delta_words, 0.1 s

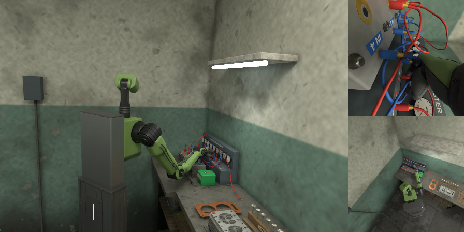R 344 591 1702, 85 49 21, -11 -22 97, 0, tips 11 37 105, 18 58 108, 6 45 63, -10 43 56. Base. Camera 1513, 1 16 99, 100 -5 0

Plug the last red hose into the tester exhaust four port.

R right 2 down 18 near 2 tipleft 1 open 1t511525481i507472478m500500500r500500500 B500500500
